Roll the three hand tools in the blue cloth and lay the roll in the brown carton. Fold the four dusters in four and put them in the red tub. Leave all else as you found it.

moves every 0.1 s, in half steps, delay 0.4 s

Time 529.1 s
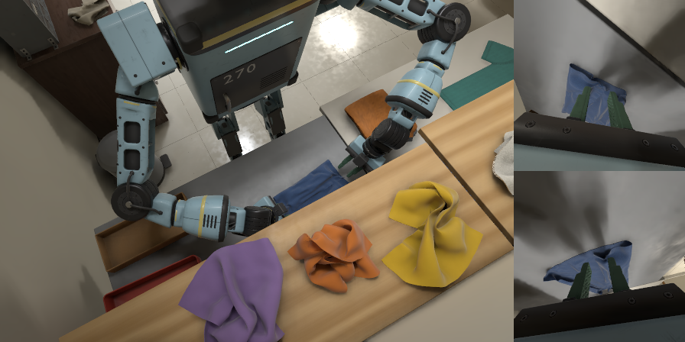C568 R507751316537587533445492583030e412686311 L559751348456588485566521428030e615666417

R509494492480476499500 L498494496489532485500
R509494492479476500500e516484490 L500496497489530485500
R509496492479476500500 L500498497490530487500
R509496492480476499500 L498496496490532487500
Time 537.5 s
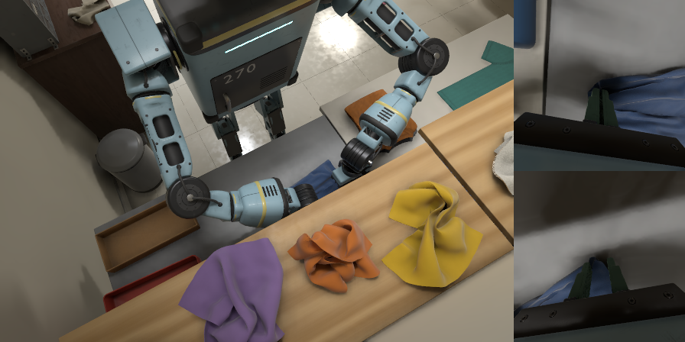C568 R526757298512596475411500455027e448675307 L560758338504600491411500455003e603678400

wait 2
R500502500503500500500
R501506498506500502500
R501508496507500504500
R501506498506500502500
R501504498505500504500
R503506500505500504500
R501506498506500502500
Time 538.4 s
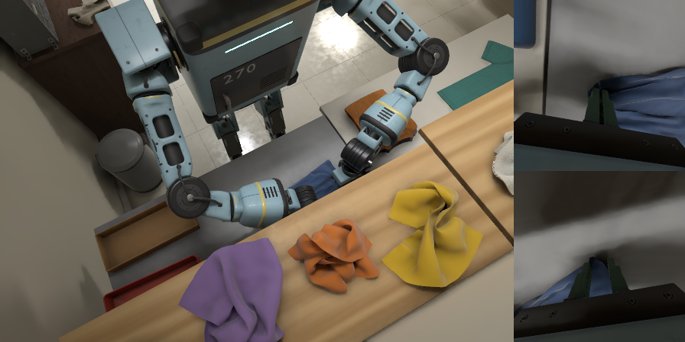C568 R526757297512597477411500455028e448675307 L560758338504600491411500455003e603678400

R501506498506500502500
R501504498504500501500
R500502500
hold
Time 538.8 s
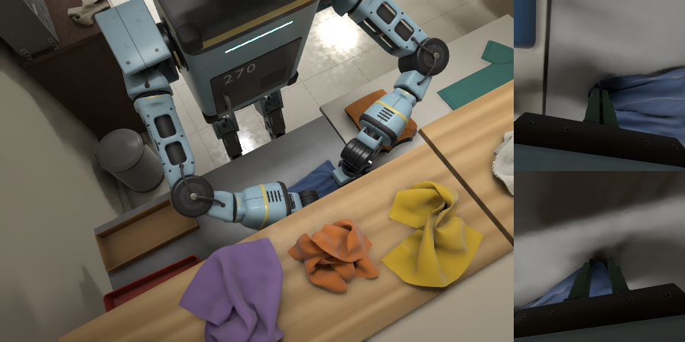C568 R527759297509598481411500455028e450676308 L560758338504600491411500455003e603678400

hold
R500500500499500502496
hold
R500500500500500500496
